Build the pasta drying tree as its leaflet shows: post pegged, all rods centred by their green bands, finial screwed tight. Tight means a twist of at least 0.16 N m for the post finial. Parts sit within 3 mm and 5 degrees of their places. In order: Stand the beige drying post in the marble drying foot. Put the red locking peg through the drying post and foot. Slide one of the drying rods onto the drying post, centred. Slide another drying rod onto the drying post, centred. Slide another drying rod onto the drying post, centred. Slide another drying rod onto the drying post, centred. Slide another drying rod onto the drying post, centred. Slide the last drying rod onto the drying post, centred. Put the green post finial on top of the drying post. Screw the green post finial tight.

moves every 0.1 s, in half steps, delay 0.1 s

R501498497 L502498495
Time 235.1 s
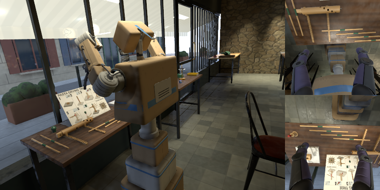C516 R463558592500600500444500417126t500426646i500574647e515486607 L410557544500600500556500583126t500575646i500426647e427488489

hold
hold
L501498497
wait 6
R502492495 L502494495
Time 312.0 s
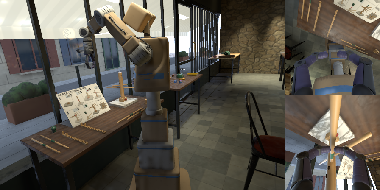C516 R463594694454588491519500402006t500488630i500511631e540502681 L411529545500600500515500599022t500520630i500481630e454456501

R437494485
R449494487
R465496490
R475496493
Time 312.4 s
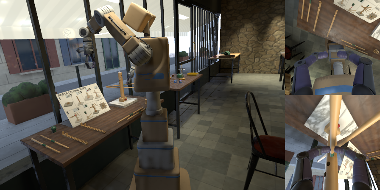C516 R449594691454589491519500402006t500488630i500511631e530507684 L411529545500600500515500599022t500520630i500481630e454456501

R488496495
hold
hold
hold
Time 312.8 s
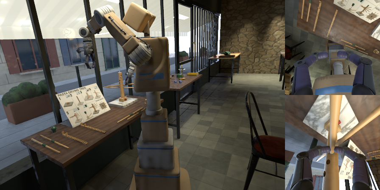C516 R446594691454588491519500402006t500488630i500511631e527509684 L411529545500600500515500599022t500520630i500481630e454456501

Rt500503498i500494497
Rt500499500i500499500
Rt500498500i500502500
Rt500496500i500505500
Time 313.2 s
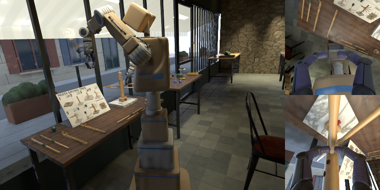C516 R446594691454588491519500402008t500486630i500511631e527509684 L411529545500600500515500599022t500520630i500481630e454456501

Rt500493501i500509500
Rt500494500i500508500
Rt500497500i500505500
Ri500501500
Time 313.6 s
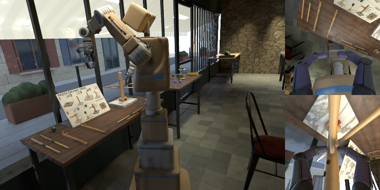C516 R446594691454588491519500402022t500480630i500519631e527509684 L411529545500600500515500599022t500520630i500481630e454456501

hold
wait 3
R512486500
R526472501
R542456502
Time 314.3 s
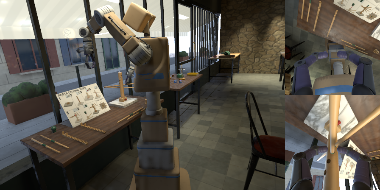C516 R448592691454588492519501402022t500480630i500519631e530507684 L411529545500600500515500599022t500520630i500481630e454456501

R553448496498496501500e549480489
R549454468498484501500e546486488
R537472435498472501500
R523492414498464501500
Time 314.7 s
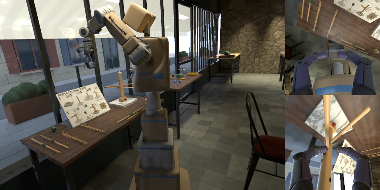C516 R457583687454588488527501404022t500480630i500519631e539503681 L411529545500600500515500599022t500520630i500481630e455456501

R512510404498462501500
R510524400498464501500
R508532399498468501500
R506540400498470501500
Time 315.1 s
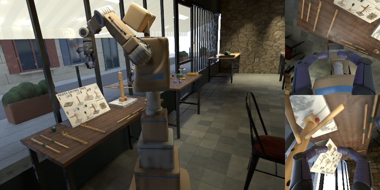C516 R460588663459588474554500416022t500480630i500519631e539503681 L411529545500600500515500599022t500520630i500481630e454456501

R506548405500472500500
R505556408500474500500
R505560410500476500500
R506562416500480500500
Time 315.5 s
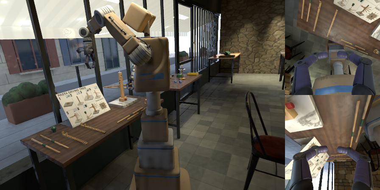C516 R460599645465588467568500427022t500480630i500519631e531507683 L411529545500600500515500599022t500520630i500481630e455456501

R505566419500482500500
R506574421500482500500
R507576427501484502500
R509580431501488502500
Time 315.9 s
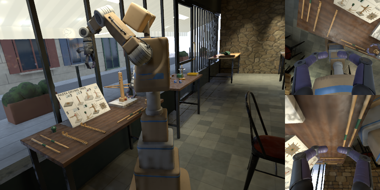C516 R461616627470588462578500438022t500480630i500519631e518519684 L411529545500600500515500599022t500520630i500481630e455456501

R509578438500490500500e444564479
R507566448500492500500
R504546463
R505522481503498501500
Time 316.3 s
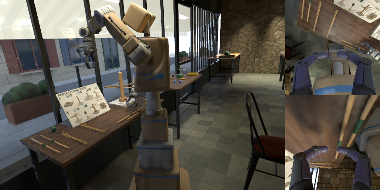C516 R463632615473588460582500443022t500480630i500519631e506533680 L411529545500600500515500599022t500520630i500481630e455456501

hold
R502498499500500500500
hold
R501496497
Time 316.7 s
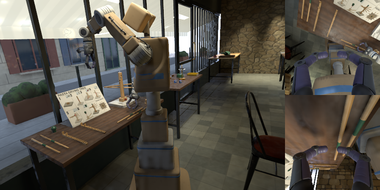C516 R463634614473588460583500444022t500480630i500519631e505536678 L411529545500600500515500599022t500520630i500481630e455456501

Rt500504505i500489504
Rt500509505i500487504
Rt500510504i500489505
Ri500498506
Rt500503502i500504507
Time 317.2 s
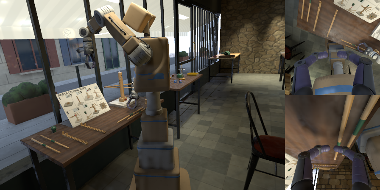C516 R463634614473588460583500444005t500488635i500509635e505536678 L411529545500600500515500599022t500520630i500481630e455456501

Ri500507507
Rt500500502i500508507
Rt500499502
Rt500498503
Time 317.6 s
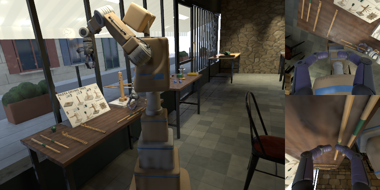C516 R463634614473588460583500444009t500491638i500516645e505536678 L411529545500600500515500599022t500520630i500481630e455456501

Rt500496505
Rt500492507
hold
hold
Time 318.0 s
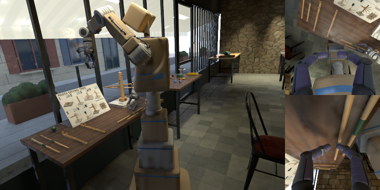C516 R463634614473588460583500444018t500484644i500518647e505536678 L411529545500600500515500599022t500520630i500481630e455456501

R502500478
R501504461
R500506459
R500510463
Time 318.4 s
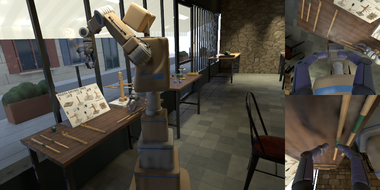C516 R463634610473588460583500444020t500482646i500518647e503538677 L411529545500600500515500599022t500520630i500481630e455456501

R502514478
R501518490
R501518497
R500514500
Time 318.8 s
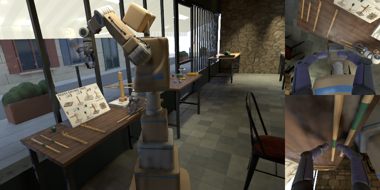C516 R463638605473588460583500444020t500482646i500518647e500542674 L411529545500600500515500599022t500520630i500481630e455456501

R495506503
R490500506
R485500511t500498501i500498500
R485500511i500496500
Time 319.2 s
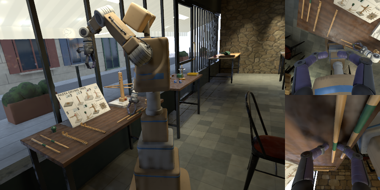C516 R462640605473588460583500444020t500482646i500520647e500543674 L411529545500600500515500599022t500520630i500481630e455456501

R485500511t500497501i500495499
R487500510i500495499
R491500505t500496501
R497500502t500495501i500500499
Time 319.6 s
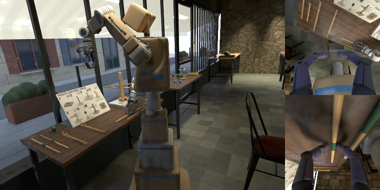C516 R458640608473588460583500444016t500483646i500515646e499542674 L411529545500600500515500599022t500520630i500481630e455456501

Rt500494501i500503500
Rt500493502
Rt500489501i500509501
R500490500t500486495i500516485
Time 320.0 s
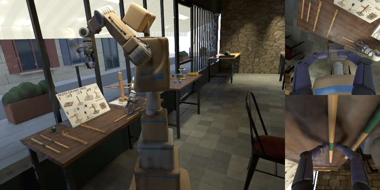C516 R458640608473588460583500444020t500481646i500517646e499542674 L411529545500600500515500599022t500520630i500481630e455456501

R501476502t500489488
R507470505t500495485i500509487
R517474514t500501489i500498495
R523482521t500502495i500493499
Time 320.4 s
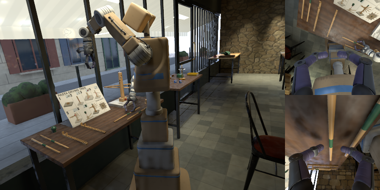C516 R458636609473588460583500444044t500469635i500529632e500540675 L411529545500600500515500599022t500520630i500481630e455456501

R525486525i500494499
R520490519t500503499i500495500
R508496507t500506499i500495500
Rt500507500
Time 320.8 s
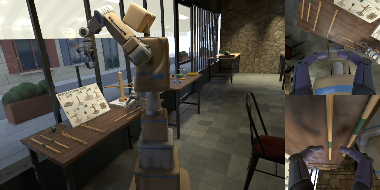C516 R463633614473588460583500444035t500471630i500523631e505536678 L411529545500600500515500599022t500520630i500481630e455456501

hold
Rt500503500
Rt500502500
R502500499t500499499i500497499
